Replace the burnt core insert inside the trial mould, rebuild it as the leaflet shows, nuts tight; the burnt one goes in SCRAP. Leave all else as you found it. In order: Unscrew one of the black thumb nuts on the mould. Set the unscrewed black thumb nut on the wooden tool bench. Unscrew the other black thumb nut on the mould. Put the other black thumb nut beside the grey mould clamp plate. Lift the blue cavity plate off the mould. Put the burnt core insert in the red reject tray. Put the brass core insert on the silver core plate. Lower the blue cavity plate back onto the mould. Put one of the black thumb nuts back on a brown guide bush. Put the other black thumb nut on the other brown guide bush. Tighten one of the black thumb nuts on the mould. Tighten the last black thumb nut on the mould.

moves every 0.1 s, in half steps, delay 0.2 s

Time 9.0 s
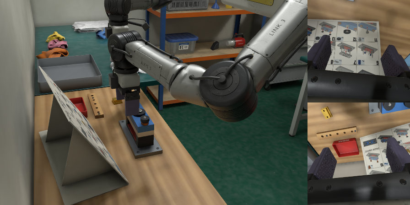C528 R472593519500600500533500406094e509549591 L484607442500600500533500406094e540567383

hold
B500496502
B500484507
B500468513
B499454519
B499445523
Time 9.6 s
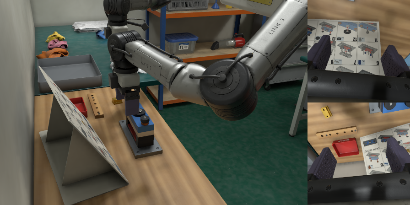C528 R469593521500600500535500406094e505549595 L483607445500600500535500406094e540567388

B498441525
B497443524
B496450521
B496461516
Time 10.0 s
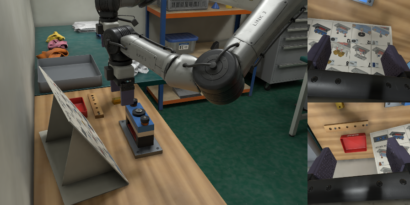C528 R458593536500600500541500409094e490549612 L477607461500600500541500409094e539567407

B497476510
hold
hold
hold
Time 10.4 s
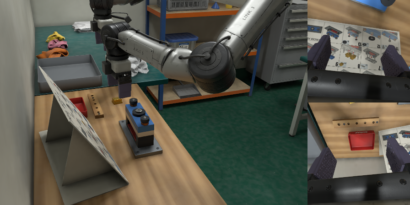C528 R454593544500600500544500410094e483549620 L475607470500600500544500410094e539567417

hold
hold
hold
hold
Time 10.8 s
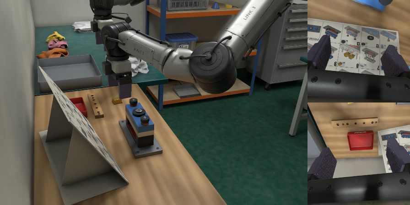C528 R454593543500600500544500410094e483549619 L476607468500600500544500410094e539567417

R515516501500502500476 L517508497500524500476
R531534504 L532516493500548500500
R553556506500504500500 L540520491500566500500
R564568506500508500500 L537518492500574500500
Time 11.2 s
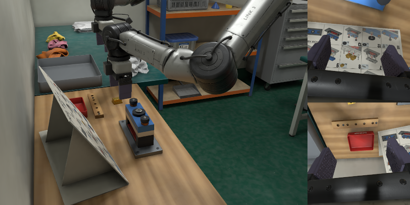C528 R457596543500600500543500410094e485550620 L479609468500600500529500404094e540567414

R570572507500510500500 L534516494500576500500
R572574508500510500500 L534516494500576500500
R572574508500510500500 L532516493500578500500
R565568507500510500500 L532516493500578500500
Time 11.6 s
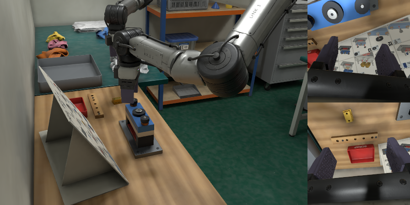C528 R471611545500600500537500407094e492555623 L486613466500600500475500403070e543564408

R553554506 L533516492501578498500e503476470
R538540505500504500500 L535516492501578498500
R519520502 L536518491500568500500
R506506501 L536518495500554500500
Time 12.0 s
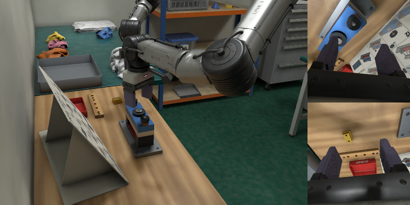C528 R482623546499600500533500405070e499560624 L493616465500600500426500433070e544560402

L522512495500532500500
L507502499
hold
hold
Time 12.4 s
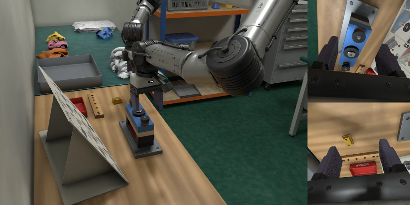C528 R483624546500600500532500405070e499560624 L498619464500600500411500454070e546559399

L496510503500530500480
L496520505500560500500
L496524505500574500500
L498520504500576500500
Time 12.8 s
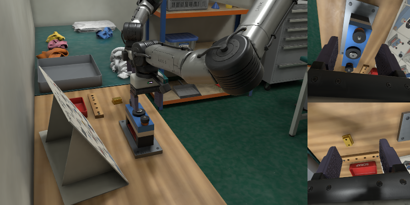C528 R483624546500600500532500405070e499560624 L498621464500600500404500473068e545558399

L496518503500578500500
L496516503500580500500
L496516503500580500500e474476503
L498516504500580500500e473476505
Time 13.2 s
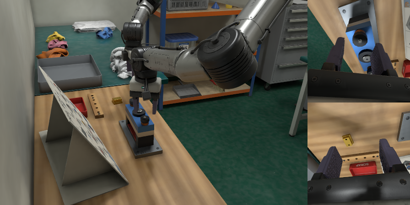C528 R483624546500600500532500405070e499560624 L497625465500600500404500529050e540554400

L498516504500580500500e477478507
R500500500 L499516502500578500500e479480507
L499518502500578500500
L499520502500578500500
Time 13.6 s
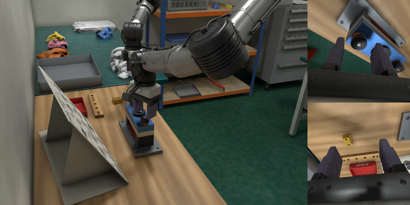C528 R483623546500600500532500405070e499560624 L497628466500600500436500577050e535549401

L499522502500576500500
L500522500500568500500
L500516500500542500500
L500510500500516500470
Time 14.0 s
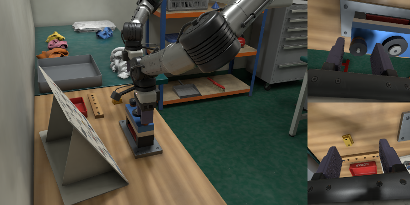C528 R483624546500600500532500405070e499560624 L497633466500600500485500599050e531547403

hold
hold
hold
hold
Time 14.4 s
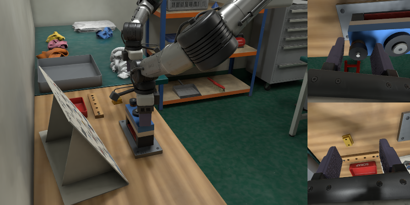C528 R483624546500600500532500405070e499560624 L496634466500600500492500600042e531547404

hold
hold
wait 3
L500500500502454501500
L500500500502406501500
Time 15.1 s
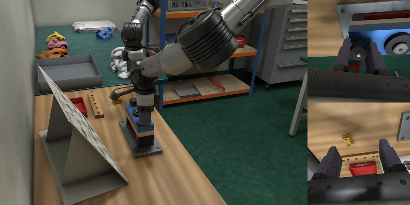C528 R483624546500600500532500405070e499560624 L497634466500600500492500600030e531547404

L500500500500384500500
L500500500500384500500
L500500500500384500500
L500500500500384500500e530534501
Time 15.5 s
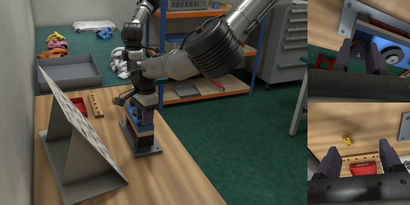C528 R483624546500600500532500405070e499560624 L497634466500600500434500576030e537554403

L500500500500386500500
L500500500500386500500
L500500500500384500500
L500500500500384500500
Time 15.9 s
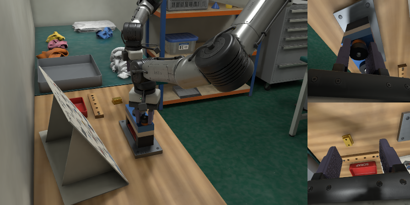C528 R483624546500600500532500405070e499560624 L497634465500600500400500502030e544562404

L500500500500384500500
L499500502500386500500e532536516
L499500502499386502500
L499500502499384502500
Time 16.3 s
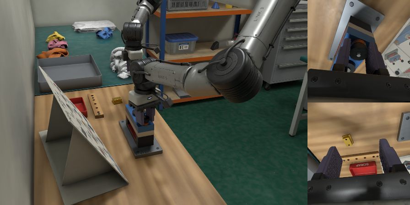C528 R483624546500600500532500405070e499560624 L497634465501600500432500427030e551570407

L499500502500384500500
L499500502500386500500e533534529
L499500502500386500500
L499500502500384500500
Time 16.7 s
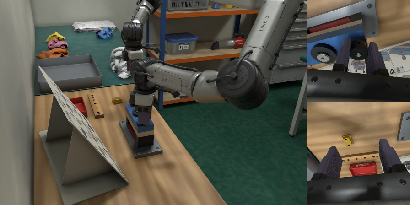C528 R483624546500600500532500405070e499560624 L497634466500600500508500400030e558578413

L499500502500384500500
L499500502500386500500e532532544
L499500502500386500500
L499500502500384500500
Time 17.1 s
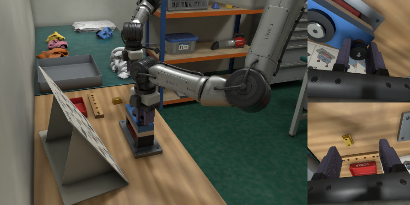C528 R483624546500600500532500405070e499560624 L497634466500600500580500439030e565585422

L499500502500384500500e529530559
L499500502500386500500
L499500502499386502500
L499500502499388502500e523520567
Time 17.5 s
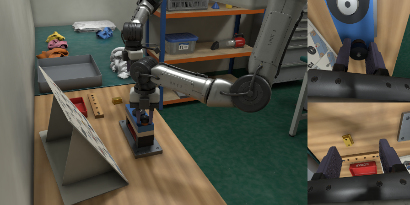C528 R483624546500600500532500405070e499560624 L497634466500600500598500518030e572592434

L499500502500410500500
L499500502500436500510e512510553
L499500502500466500507
hold
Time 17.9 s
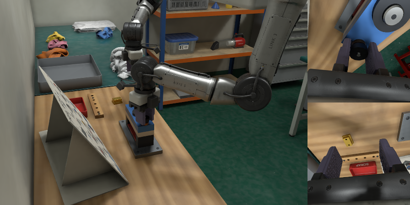C528 R483624546500600500532500405070e499560624 L497634466500600500562500578030e576595446

hold
hold
hold
L500500500500508500500
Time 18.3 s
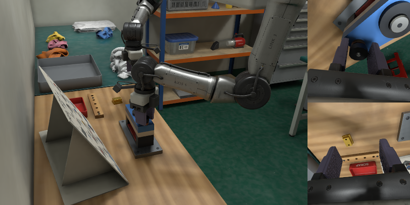C528 R483624546500600500532500405070e499560624 L497634466500600500554500584037e576595448

L500500500500546500500
L500500500500588500500
L499498497500610500500
L499498497502616501500e477478424
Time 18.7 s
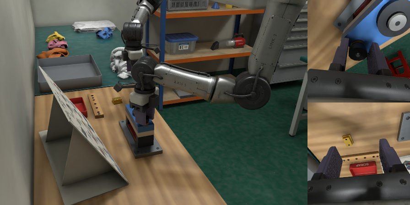C528 R483624546500600500532500405070e499560624 L497634466500600500571500570037e574594443

L500500500502616501500
L500500500500614500500
L500500500500614500500e467468440
L500500500501614498500
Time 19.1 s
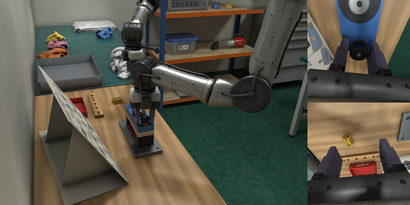C528 R483624546500600500532500405070e499560624 L497634466500600500600500494037e569589428

L501500498501614498500
L500500500500614500500
L500500500500616500500
L500500500501616498500e463460457
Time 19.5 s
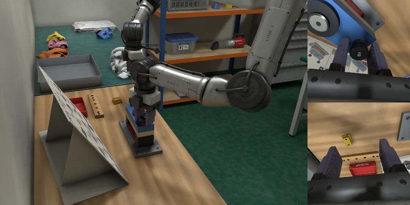C528 R483624546500600500532500405070e499560624 L497634466500600500563500422037e563582418

L500498500501616498500
L498498499500614500500
L500500500500614500500
L500500500501614498500
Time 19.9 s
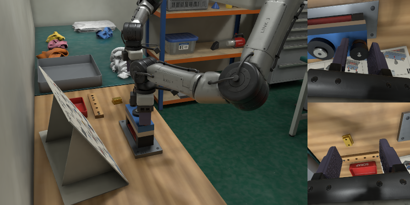C528 R483624546500600500532500405070e499560624 L497634466500600500484500401037e555574410

L500500500501614498500
L500500500500614500500e463458480
L500500500500616500500
L500498500500616500500
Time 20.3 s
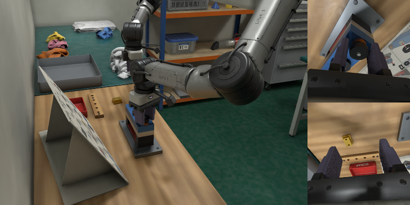C528 R483624546500600500532500405070e499560624 L497634466500600500416500445037e548566406

L500498500500614500500
L500500500501614498500
L500500500501616498500
L500500500500612500483
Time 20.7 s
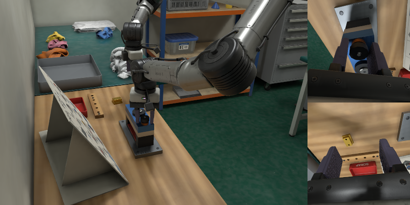C528 R483624546500600500532500405070e499560624 L497634466500600500403500525037e541558403

L500498500500592500500
L500500500500568500500
L500500500500538500500
hold
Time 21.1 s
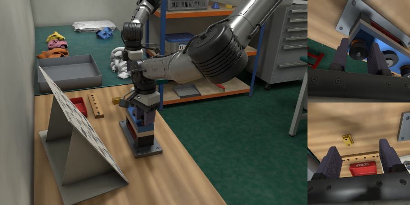C528 R483624546500600500532500405070e499560624 L497634466500600500445500583036e536552403

hold
L500500500500500500500
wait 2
L500500500500454500500e509510500
L499500502500408500500
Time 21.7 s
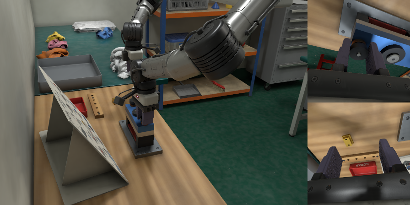C528 R483624546500600500532500405070e499560624 L497634466500600500454500589031e535552403

L499500502500386500500
L499500502500384500500
L499500502500384500500
L499500502500384500500
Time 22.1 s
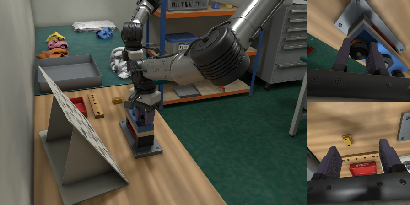C528 R483624546500600500532500405070e499560624 L497634466500600500411500545031e541558403

L499500502500384500500e531536509
L499500502500386500500
L499500502500386500500
L499500502500384500500
